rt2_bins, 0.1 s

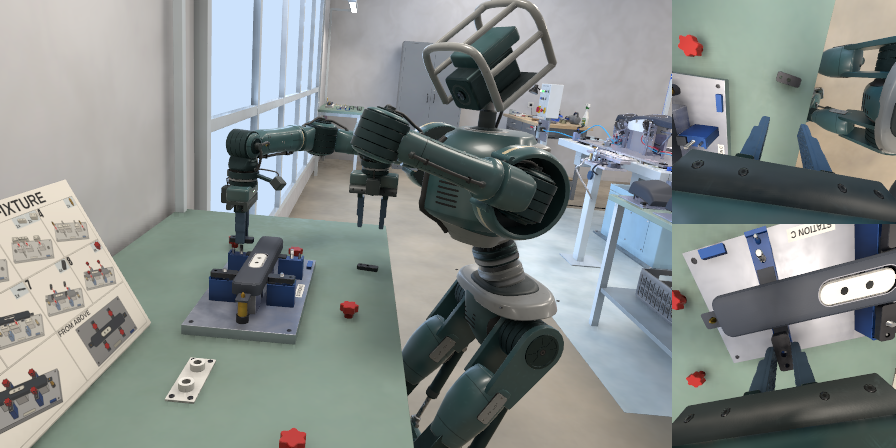R 564 -51 107, 0 0 -100, 26 97 0, 21. L 258 -66 139, -1 0 -100, -94 34 1, 40. Base. Camera 622 1113 482, -22 -94 -28, -98 21 7

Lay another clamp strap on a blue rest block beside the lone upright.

0 128 128 126 128 128 128 255 128 128 128 128 128 128 162 128 128 128
